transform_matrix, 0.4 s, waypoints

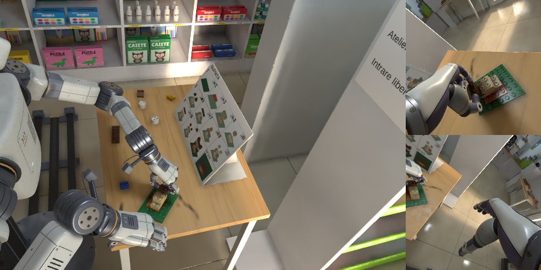R 390 -345 267, 0 0 -100, 100 0 0, 96, tips 15 -12 123, 21 106 124, 4 106 125, -13 107 122, -28 104 102. L 513 -75 48, 0 0 -100, -79 62 0, 16, tips 18 -25 107, 17 -67 108, 6 -45 63, -10 -42 56, -22 -42 51. Base. Camera 364 -708 1035, 26 64 -72, 96 -25 12
right matrix: -0.001 1.000 0.000 0.390 1.000 0.001 0.001 -0.345 0.001 0.000 -1.000 0.267; gripper: 0.096; thumb: 0.015 -0.012 0.123; index: 0.021 0.106 0.124; middle: 0.004 0.106 0.125; ring: -0.013 0.107 0.122; little: -0.028 0.104 0.102
left matrix: -0.618 -0.786 0.001 0.513 -0.786 0.618 -0.002 -0.075 0.001 -0.002 -1.000 0.048; gripper: 0.016; thumb: 0.018 -0.025 0.107; index: 0.017 -0.067 0.108; middle: 0.006 -0.045 0.063; ring: -0.010 -0.042 0.056; little: -0.022 -0.042 0.051
base: 0.000 0.000 0.000

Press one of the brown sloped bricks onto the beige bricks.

left matrix: -0.634 -0.773 -0.005 0.508 -0.773 0.634 0.008 -0.078 -0.004 0.009 -1.000 0.046; gripper: 0.000; thumb: 0.018 -0.038 0.101; index: 0.020 -0.053 0.101; ring: -0.010 -0.042 0.057; little: -0.021 -0.042 0.050
